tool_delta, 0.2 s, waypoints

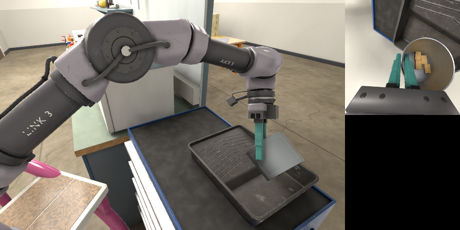R 230 368 373, -4 83 -56, 67 44 60, 8. Camera 540, -1 53 85, 100 3 0

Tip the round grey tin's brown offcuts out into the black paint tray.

R506503503508483506492
